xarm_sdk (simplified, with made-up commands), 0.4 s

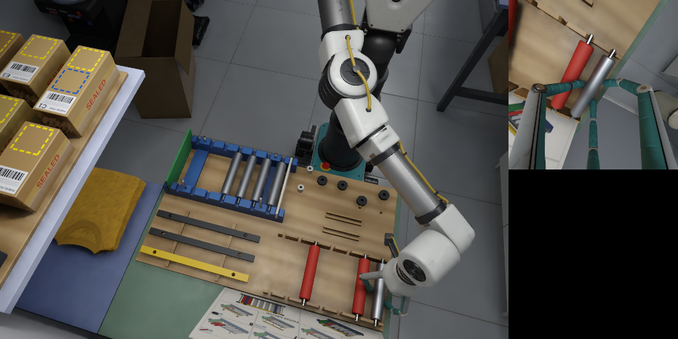R 660 128 805, 0 0 -100, 1 100 0, 43, tips 0 -27 199, 25 14 200, -24 14 200. Base. Camera 921 -117 1765, -47 -14 -87, -26 96 -2
arm.set_servo_cartesian([659.6, 128.0, 804.9, 179.8, 0.0, 179.4])
arm.set_gripper_position(210)
arm.move_thumb(0.0, -27.5, 199.4)
arm.move_index(24.6, 14.3, 199.6)
arm.move_middle(-24.3, 14.0, 199.9)
base.move(0.0, 0.0, 0.0)

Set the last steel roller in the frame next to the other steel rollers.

arm.set_servo_cartesian([659.7, 128.0, 805.0, 179.8, 0.0, 179.4])
arm.set_gripper_position(157)
arm.move_thumb(0.0, -22.5, 199.5)
arm.move_index(19.6, 11.3, 199.6)
arm.move_middle(-19.3, 11.0, 199.9)
